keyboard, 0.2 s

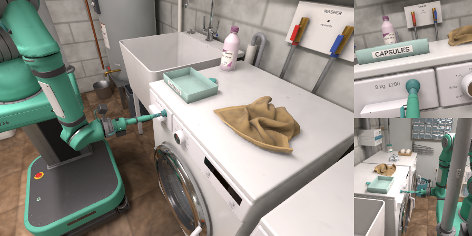R -42 444 573, 86 10 49, 50 0 -87, 0. Camera 1237, 1 63 78, 100 -1 0

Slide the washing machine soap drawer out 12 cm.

> a4 s2
